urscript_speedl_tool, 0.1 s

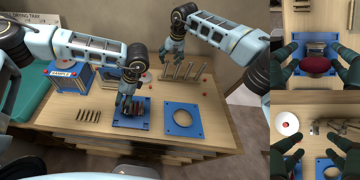R 174 412 488, 2 99 14, 99 0 -12, 43, tips 19 -30 131, 19 30 131, -19 30 131, -19 -30 131. L -51 445 284, -26 97 3, 12 0 99, 62, tips 19 39 131, 19 -39 131, -19 -40 131, -19 40 131. Base. Head 7 54. Camera 1462, 0 81 58, 100 0 0

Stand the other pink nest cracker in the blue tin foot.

speedl(in_tool([0.000, 0.000, 0.000, 0.00, 0.00, 0.00]), a=5) # right
rq_move(155) # right
set_thumb([0.000, 0.000, 0.000]) # right
set_index([0.000, 0.000, 0.000]) # right
set_middle([0.000, 0.000, 0.000]) # right
set_ring([0.000, 0.000, 0.000]) # right
speedl(in_tool([-0.014, 0.000, 0.045, 0.00, 0.00, 0.00]), a=5) # left
rq_move(115) # left
set_thumb([0.000, 0.000, 0.000]) # left
set_index([0.000, 0.000, 0.000]) # left
set_middle([0.000, 0.000, 0.000]) # left
set_ring([0.000, 0.000, 0.000]) # left
set_base([0.000, 0.000, 0.00])
set_head([0.00, 0.00])
